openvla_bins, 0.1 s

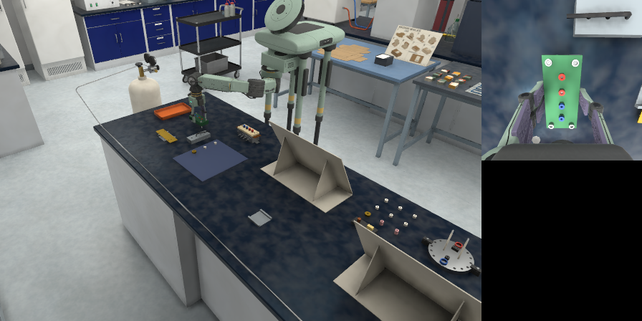R -255 -257 2103, 1 83 56, -77 36 -52, 56. Base. Camera 1027, 0 -83 -56

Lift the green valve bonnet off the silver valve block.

128 135 133 128 128 128 98 128 128 128
